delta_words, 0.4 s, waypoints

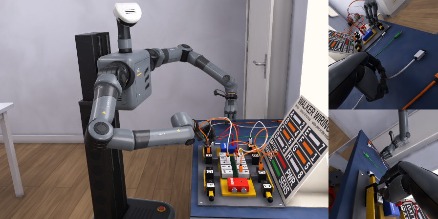R 169 564 1284, 47 87 12, 41 -34 85, 0, tips 15 44 120, 25 64 125, 6 56 124, -13 57 121. L 325 600 1592, 1 100 -1, 18 1 98, 0, tips 18 -38 108, 24 -50 109, 6 -44 72, -13 -40 64. Base. Camera 623, -1 30 95, 100 5 0

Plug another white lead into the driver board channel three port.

R near 2 tipaway 0 open 39t504470503i501506499m500515501r498514500 L right 14 up 87 near 2 ccw 8 open 1t501489494i499511493m500500495r500500495 B500500500
